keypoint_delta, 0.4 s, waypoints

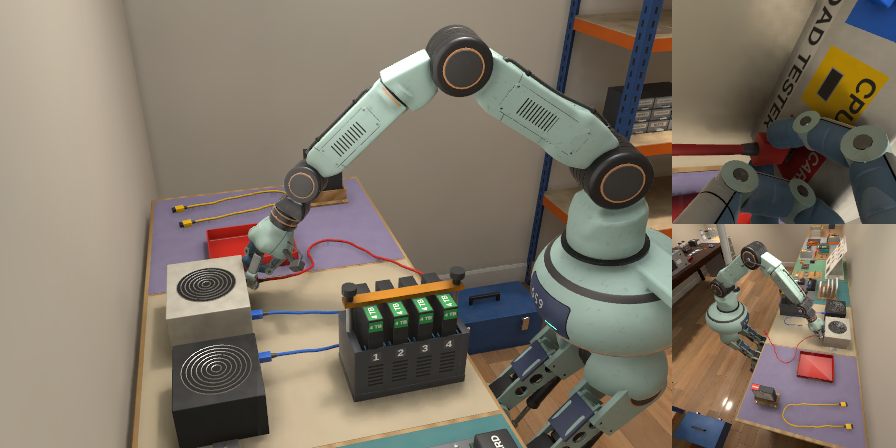R -191 699 1004, -51 86 -6, -85 -51 -14, 26, tips 0 26 98, 15 -12 137, -14 -11 138. Base. Camera 757, -1 49 87, 100 2 0

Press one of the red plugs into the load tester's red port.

R496502497487493500510507504t500502504i473505487m525504488 B500500500
